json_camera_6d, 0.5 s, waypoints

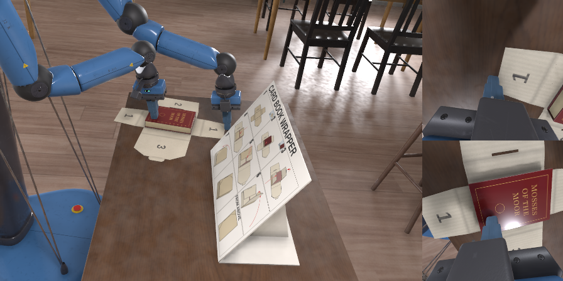R -188 -88 1310, 6 76 65, 99 3 -13, 0. L 57 -53 1355, 7 83 56, -99 -2 15, 0. Base. Camera 749, 11 -81 -58
{"right": {"position": [-0.188, -0.088, 1.310], "rotation": [0.118, -0.647, 0.753, 0.991, 0.032, -0.128], "gripper": 0.000}, "left": {"position": [0.057, -0.053, 1.355], "rotation": [-0.132, 0.562, -0.816, -0.989, -0.020, 0.146], "gripper": 0.000}, "base": [0.000, 0.000, 0.000]}

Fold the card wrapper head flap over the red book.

{"right": {"position": [-0.189, -0.084, 1.313], "rotation": [0.122, -0.647, 0.753, 0.991, 0.035, -0.130], "gripper": 0.000}, "left": {"position": [0.055, -0.060, 1.351], "rotation": [-0.132, 0.563, -0.816, -0.989, -0.024, 0.143], "gripper": 0.000}, "base": [0.000, 0.000, 0.000]}
